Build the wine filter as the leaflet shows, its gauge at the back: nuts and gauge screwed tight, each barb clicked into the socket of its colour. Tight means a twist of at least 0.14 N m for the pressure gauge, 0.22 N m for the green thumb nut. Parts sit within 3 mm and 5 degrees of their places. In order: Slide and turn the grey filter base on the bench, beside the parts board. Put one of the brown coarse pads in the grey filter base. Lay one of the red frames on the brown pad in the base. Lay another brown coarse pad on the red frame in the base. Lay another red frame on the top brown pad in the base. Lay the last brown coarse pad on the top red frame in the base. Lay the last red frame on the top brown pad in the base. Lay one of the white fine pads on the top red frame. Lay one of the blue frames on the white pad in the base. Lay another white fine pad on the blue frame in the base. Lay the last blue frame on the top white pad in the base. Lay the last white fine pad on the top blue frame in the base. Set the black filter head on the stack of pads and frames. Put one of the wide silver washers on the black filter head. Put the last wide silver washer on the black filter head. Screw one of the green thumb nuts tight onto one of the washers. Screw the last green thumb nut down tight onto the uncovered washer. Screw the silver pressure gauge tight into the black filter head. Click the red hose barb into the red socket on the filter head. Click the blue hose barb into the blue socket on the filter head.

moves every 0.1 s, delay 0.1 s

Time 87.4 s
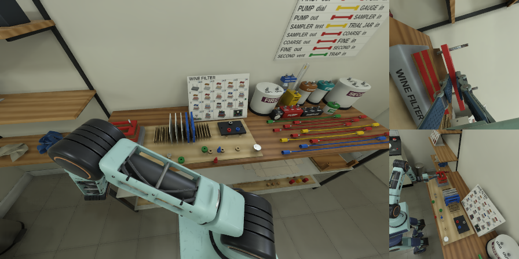C546 R400622362485498599501400499020e453546287

hold
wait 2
R501502496
R502502491
R503502481
R504500474499500500494
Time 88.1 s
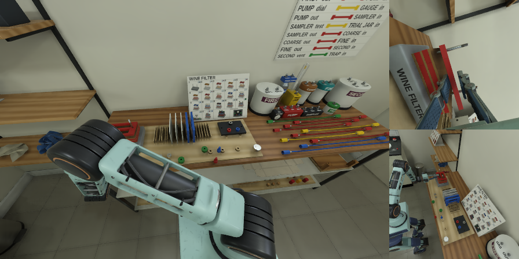C546 R401622360485498599501400499023e453546285

R509495476496503502500
R516489482493507505500
R523484497488512509500
R529482510483516513500
R534484519480519516500
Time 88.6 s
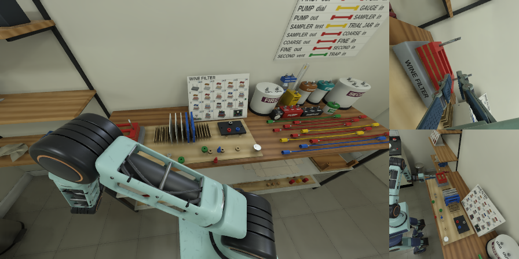C546 R409617352497512599512401512017e461533286

R535489522479519516500
R534492523478519516500
R534494522478519516500
R534495522479520516500
R534496522479520516500
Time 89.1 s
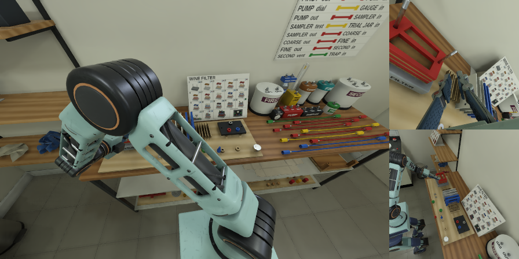C546 R428612364521552583549421538017e481517296

R533496522479519516500e539485521
R534496522479519517500
R534497522478519517500
R533497522478519516500
R533498522479519516500
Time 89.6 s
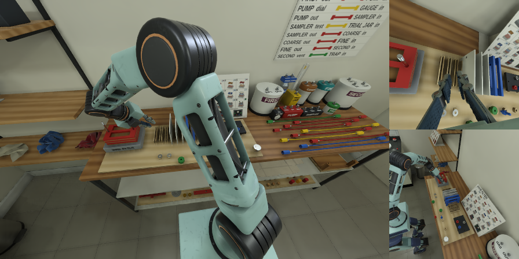C546 R447610376523586546582458538017e501511307

R533500522479519516500
R532501521479519516500
R528502519481517514500
R521502513487512510500
R513502508492507507500
